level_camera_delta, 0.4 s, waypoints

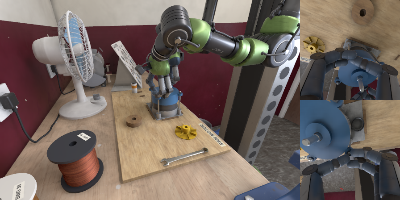R 88 213 577, 1 100 -4, -18 4 98, 0, tips 0 -9 128, 12 10 129, -12 0 125. L 19 214 464, -3 100 4, -55 -5 84, 0, tips 0 8 126, 12 3 124, -12 -11 129. Base. Camera 322, -2 44 90, 100 3 0

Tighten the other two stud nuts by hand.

R500501499499523501500t500500500i500500500m500501500 L499501499500501500500t500500500i500500500m500500500 B500500500
